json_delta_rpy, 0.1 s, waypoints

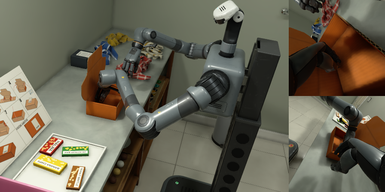R 520 -151 936, -1 -1 -100, 20 98 -1, 34, tips 17 22 123, 26 72 125, 6 72 124, -15 72 121. L 623 36 829, 30 9 -95, -17 99 4, 0, tips 16 -41 123, 24 -52 124, 6 -51 125, -13 -51 121. Base. Camera 79 1368 1723, 20 -84 -51, -95 -29 11

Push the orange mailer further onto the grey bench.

{"right": {"position": {"x": -0.2, "y": 0.0, "z": 0.1}, "rotation": {"roll": -0.1, "pitch": 0.0, "yaw": 0.4}, "grip": 0.36, "thumb": {"thumb_x": -0.3, "thumb_y": -0.3, "thumb_z": 0.6}, "index": {"index_x": 0.3, "index_y": 0.2, "index_z": 0.0}, "middle": {"middle_x": 0.0, "middle_y": -0.1, "middle_z": 0.0}, "ring": {"ring_x": -0.3, "ring_y": -0.1, "ring_z": 0.0}}, "left": {"position": {"x": -0.1, "y": 0.1, "z": 0.0}, "rotation": {"roll": 0.0, "pitch": 0.3, "yaw": 0.0}, "grip": 0.01, "thumb": {"thumb_x": 1.0, "thumb_y": -2.4, "thumb_z": -0.6}, "index": {"index_x": 0.0, "index_y": 2.2, "index_z": -0.6}, "middle": {"middle_x": 0.0, "middle_y": 0.4, "middle_z": -0.5}, "ring": {"ring_x": -0.1, "ring_y": -0.3, "ring_z": 0.1}}, "base": {"forward": 10.9, "left": 0.0, "turn_left": 0.0}}
